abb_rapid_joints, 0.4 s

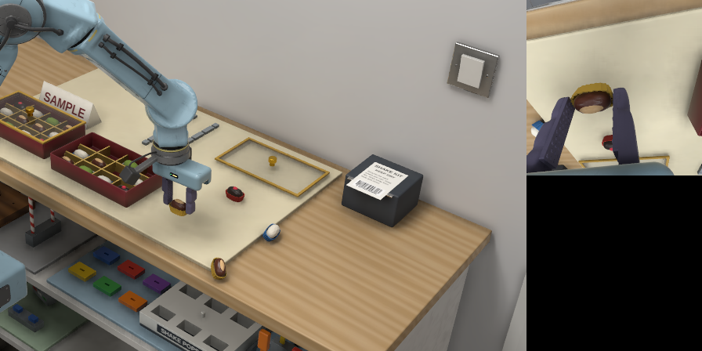R joints 65 22 27 116 -29 51 -44, 370 -298 954, 0 -2 -100, -4 100 -2, 40. Torso joints 477. Camera -643 -1139 1850, 71 45 -54, 58 -81 8
MoveAbsJ [65.1,22.2,27.1,116.5,-29.3,51.1,-43.9], vmax, fine, tool0;
g_MoveTo 40.2;
Set_torso [477.3];

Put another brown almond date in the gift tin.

MoveAbsJ [48.2,18.3,26.2,119.3,-36.3,50.4,-20.4], vmax, fine, tool0;
g_MoveTo 39.8;
